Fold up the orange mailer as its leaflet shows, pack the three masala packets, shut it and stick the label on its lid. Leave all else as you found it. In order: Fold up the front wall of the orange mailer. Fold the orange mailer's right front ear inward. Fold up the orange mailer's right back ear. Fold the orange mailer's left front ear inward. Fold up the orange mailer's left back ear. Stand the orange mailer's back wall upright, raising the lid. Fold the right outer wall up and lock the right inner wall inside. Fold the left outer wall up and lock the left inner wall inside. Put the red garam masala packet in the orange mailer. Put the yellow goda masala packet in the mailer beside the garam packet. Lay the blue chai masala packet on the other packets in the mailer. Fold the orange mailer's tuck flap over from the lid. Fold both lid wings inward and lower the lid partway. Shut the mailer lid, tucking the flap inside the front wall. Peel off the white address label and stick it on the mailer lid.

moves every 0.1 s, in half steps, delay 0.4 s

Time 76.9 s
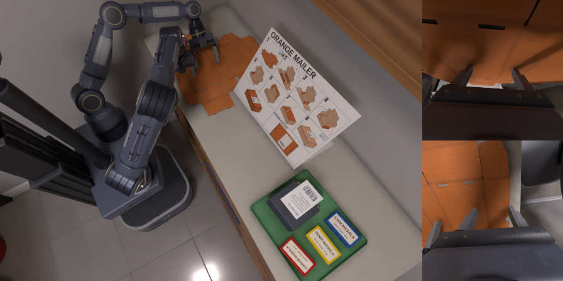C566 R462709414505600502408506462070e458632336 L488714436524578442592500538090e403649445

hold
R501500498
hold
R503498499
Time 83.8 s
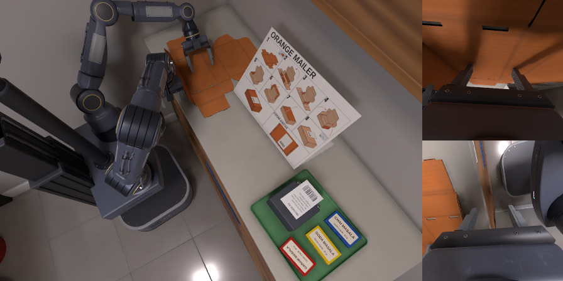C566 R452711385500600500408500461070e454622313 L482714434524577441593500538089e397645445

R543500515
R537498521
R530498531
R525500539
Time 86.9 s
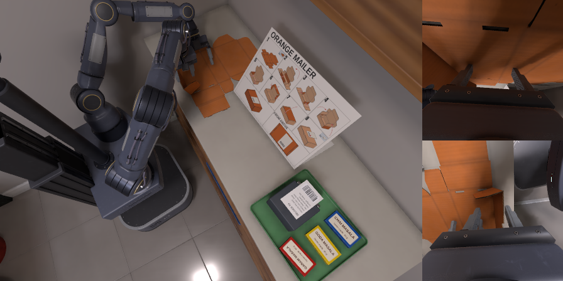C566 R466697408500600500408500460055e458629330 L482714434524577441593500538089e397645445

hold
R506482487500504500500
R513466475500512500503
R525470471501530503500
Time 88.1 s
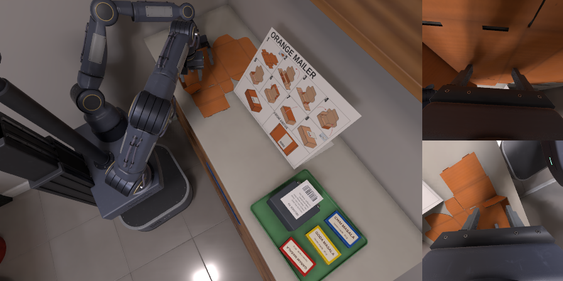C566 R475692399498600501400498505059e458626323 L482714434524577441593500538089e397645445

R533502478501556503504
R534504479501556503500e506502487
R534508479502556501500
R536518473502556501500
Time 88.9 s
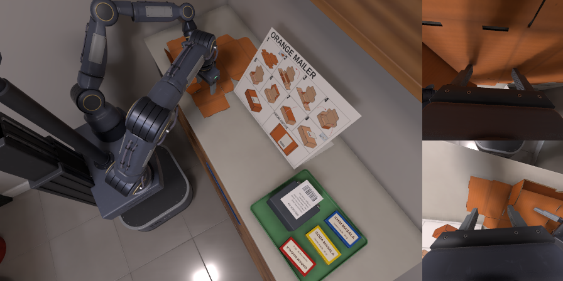C566 R490694390497600505439495579067e458625317 L482714434524577441593500538089e397645445

R508554479
R504530490
hold
hold
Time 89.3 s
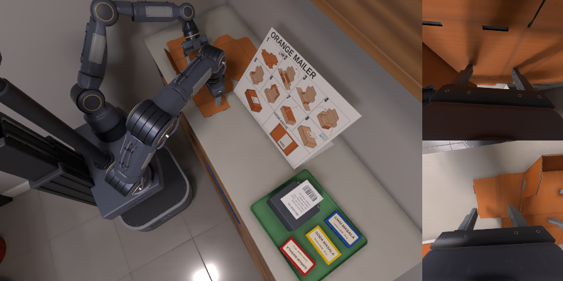C566 R495706384497600505460494591070e460626315 L482714434524577441593500538089e397645445

hold
R497514501500498500500
R496526502
R499526502
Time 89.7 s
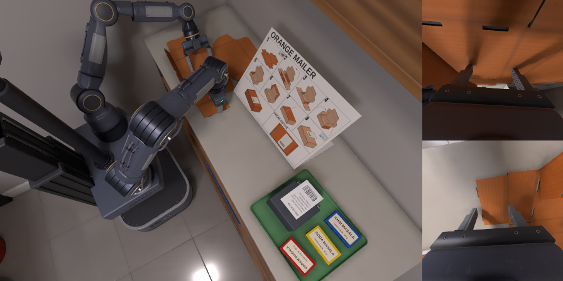C566 R496711382497600505461494592070e460626315 L482714434524577441593500538089e397645445

R501516503
R497508505
R494504510
R489504517
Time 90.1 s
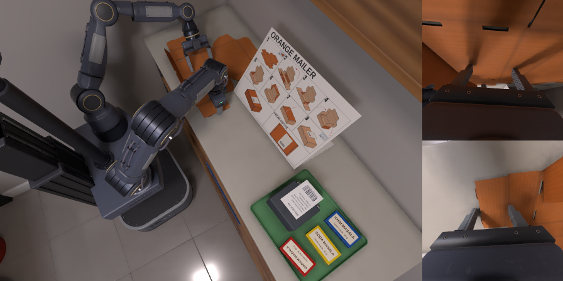C566 R496715382497600505460494591070e461627316 L482714434524577441593500538089e397645445

R489502521
R490502520
R490500520
R490496520
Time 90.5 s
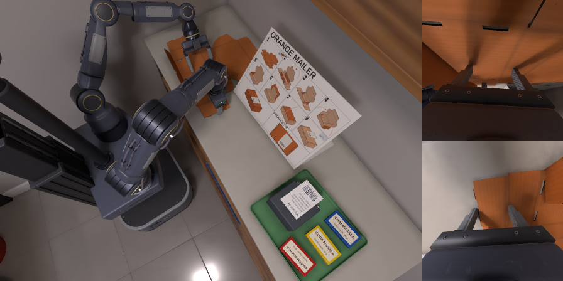C566 R496716383498600504460495592070e461627318 L482714434524578442593500538089e397645445

R489490521
R489480521
R489474521
R487470525
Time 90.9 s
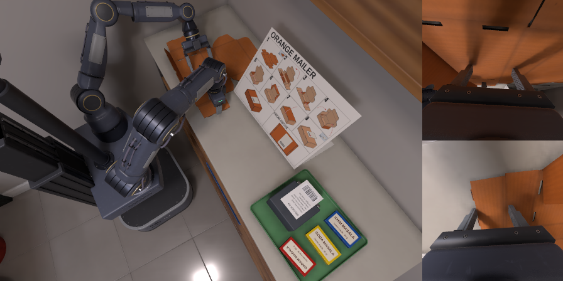C566 R495716384498600503461497592072e461628319 L482714434524578442593500538089e397645445

R485468531
R483468534
R482472536
R489488521
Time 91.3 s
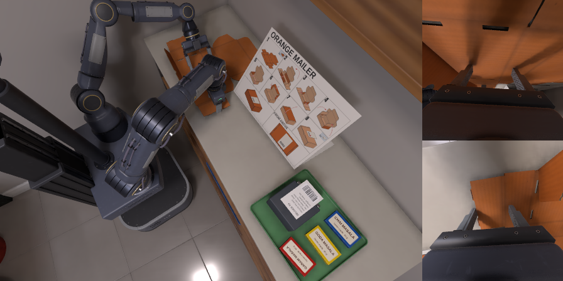C566 R495711384498600502461497592072e460627319 L482714434524578442593500538089e397645445

R496506502
R503518488
R508518484
R517498496
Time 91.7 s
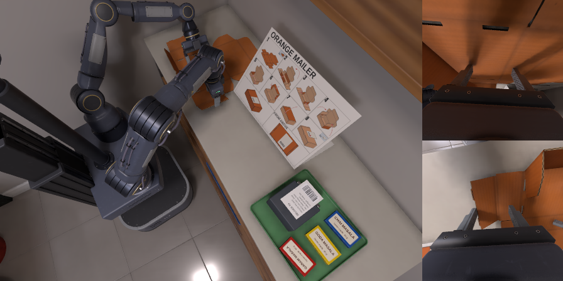C566 R494705387498600502461497592071e459626320 L482714434524578442593500538089e397645445

R526476514
R537482542
R546498566
R547510579
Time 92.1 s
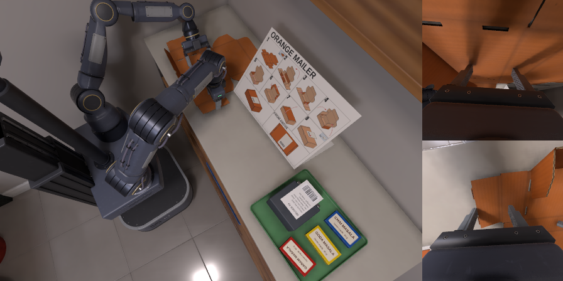C566 R496707385498600505460495591070e460627318 L482714434524577441593500538089e397645445

R540516575
R522526559
R503530540
R496520521
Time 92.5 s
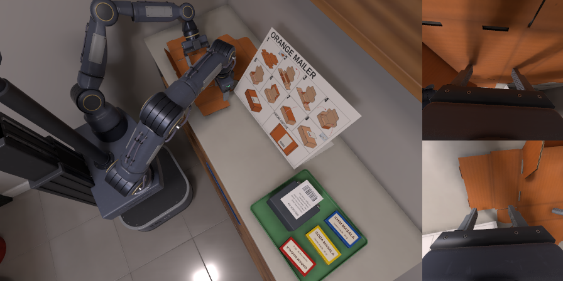C566 R505706397497600505460494591070e466634329 L482714434524577441593500538089e397645445

hold
hold
hold
R498500499
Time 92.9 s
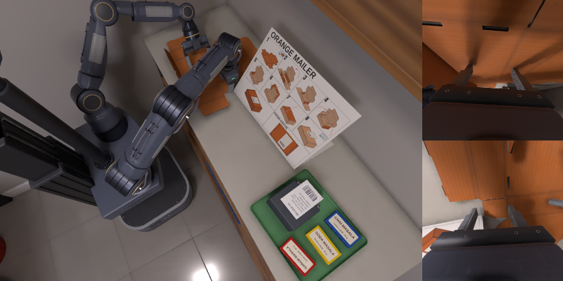C566 R508711407497600505460494591070e468641338 L482714434524577441593500538089e397645445

R498502499
R500514500
R501526503
R499526502
R498516503
R497508505
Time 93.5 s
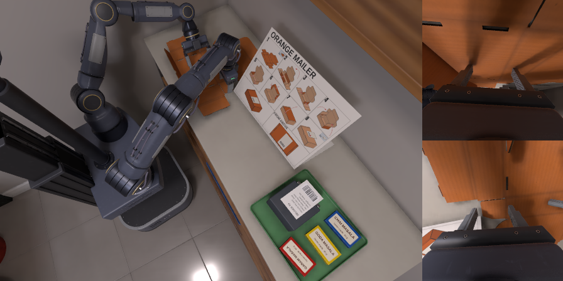C566 R508711407497600505460494591070e468641338 L482714434524577441593500538089e397645445

R495504508
R492504516
R490502520
R491502518504498500500
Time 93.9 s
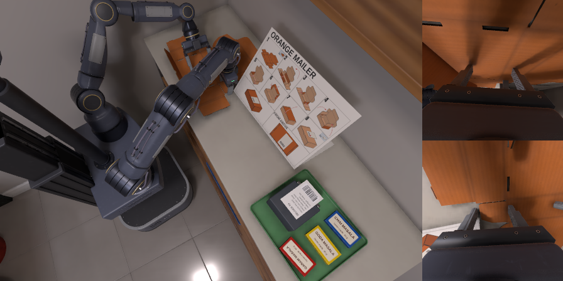C566 R508716407498600505460494592070e469642339 L482714434524577441593500538089e397645445

R491500518
R491496518
R491490518
R489482517
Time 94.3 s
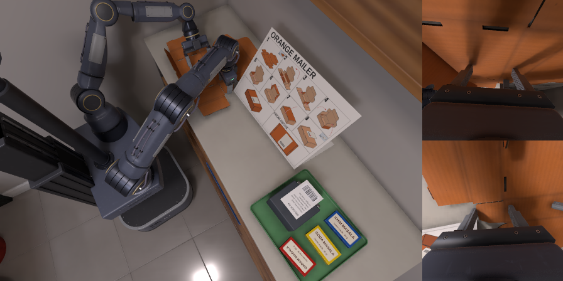C566 R507716409498600504460496592071e468643341 L482714434524578442593500538089e397645445

R489476517
R487472520
R485470524
R485472528
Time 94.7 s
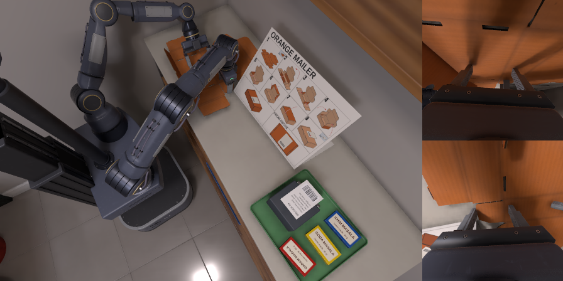C566 R507715409498600504460496592072e468643341 L482714434524578442592500538090e397645445

R486478526
R490494515
R498510499
R504520486
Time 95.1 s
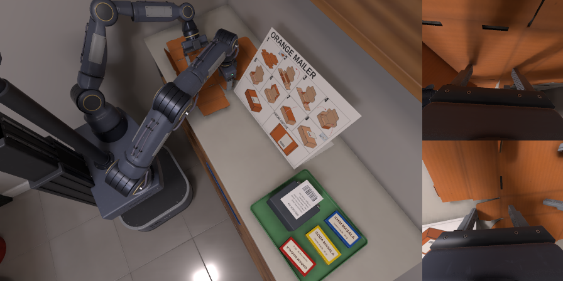C566 R507709411499600504460496592071e467642343 L482714434524578442592500538090e397645445

R506522480
R506526480
R506530483
R504528490
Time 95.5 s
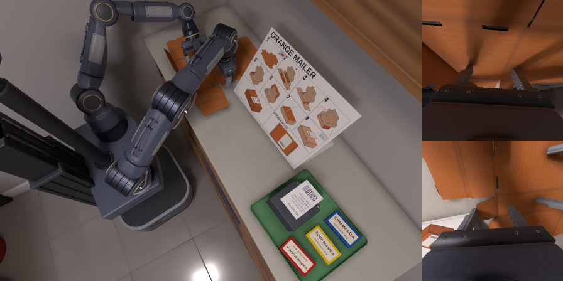C566 R506707411498600504460495591070e467642342 L482714434524578442592500538090e397645445

R500518500
R495510508
R494500513500500500495
R495488511
